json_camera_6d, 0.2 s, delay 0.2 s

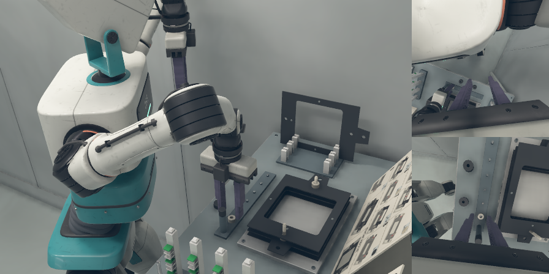R 62 184 1193, 7 84 53, 85 23 -48, 38. L -62 -126 1250, 6 84 54, 2 -54 84, 48. Base. Camera 828, -6 -84 -53
{"right": {"position": [0.062, 0.184, 1.193], "rotation": [0.526, -0.484, 0.699, 0.848, 0.235, -0.476], "gripper": 0.038}, "left": {"position": [-0.062, -0.126, 1.250], "rotation": [-0.998, 0.041, 0.053, 0.022, -0.538, 0.843], "gripper": 0.048}, "base": [0.000, 0.000, 0.000]}

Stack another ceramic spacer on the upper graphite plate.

{"right": {"position": [0.064, 0.202, 1.204], "rotation": [0.526, -0.485, 0.699, 0.848, 0.235, -0.476], "gripper": 0.038}, "left": {"position": [-0.062, -0.126, 1.250], "rotation": [-0.998, 0.041, 0.052, 0.022, -0.538, 0.843], "gripper": 0.048}, "base": [0.000, 0.000, 0.000]}
